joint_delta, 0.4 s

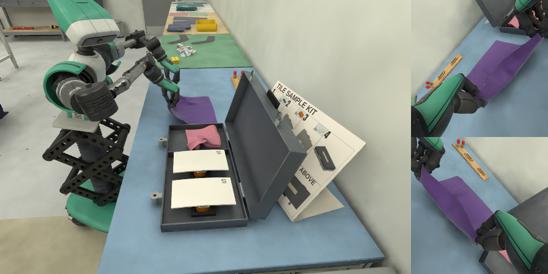R joints 123 56 -97 134 76 -75 65, 430 -96 100, -8 -2 -100, 96 27 -8, 0, tips 13 45 124, 21 50 126, 6 51 126, -13 47 122, -27 49 110. L joints 107 63 -81 136 73 -80 59, 429 127 98, -8 2 -100, -96 26 8, 0, tips 15 -42 125, 22 -51 126, 5 -50 125, -13 -47 122, -27 -49 109. Torso joints 175. Base. Camera 516 -1112 627, 6 81 -58, 100 -8 0

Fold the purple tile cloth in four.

R480517481442425589438500t507533481i498479490m499490494l500500500 L476468488456384546529500t505464480i497524489m500509495l500500500
